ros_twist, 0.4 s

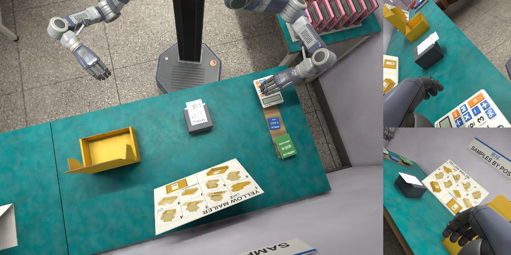R 368 -331 947, 26 34 -90, 56 71 43, 45, tips 15 17 125, 21 77 125, 4 77 125, -12 78 122, -27 80 110. L 331 452 905, 0 -1 -100, -39 92 -1, 96, tips 15 23 117, 21 -116 118, 4 -117 119, -12 -117 115, -28 -114 95. Base. Camera 780 114 1937, -19 -3 -98, -11 99 0

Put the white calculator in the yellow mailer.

right_twist: {linear: {x: 0.001, y: 0.000, z: 0.000}, angular: {x: 0.00, y: 0.00, z: 0.00}}
right_gripper: {position: 0.045}
right_thumb: {thumb_x: 0.000, thumb_y: 0.000, thumb_z: 0.000}
right_index: {index_x: 0.000, index_y: 0.000, index_z: 0.000}
right_middle: {middle_x: 0.000, middle_y: 0.000, middle_z: 0.000}
right_ring: {ring_x: 0.000, ring_y: 0.000, ring_z: 0.000}
right_little: {little_x: 0.000, little_y: 0.000, little_z: 0.000}
left_twist: {linear: {x: -0.003, y: -0.028, z: -0.112}, angular: {x: 0.02, y: 0.00, z: 0.02}}
left_gripper: {position: 0.096}
left_thumb: {thumb_x: 0.000, thumb_y: 0.000, thumb_z: 0.000}
left_index: {index_x: 0.000, index_y: 0.000, index_z: 0.000}
left_middle: {middle_x: 0.000, middle_y: 0.000, middle_z: 0.000}
left_ring: {ring_x: 0.000, ring_y: 0.000, ring_z: 0.000}
left_little: {little_x: 0.000, little_y: 0.000, little_z: 0.000}
cmd_vel: {linear: {x: 0.000, y: 0.000}, angular: {z: 0.000}}
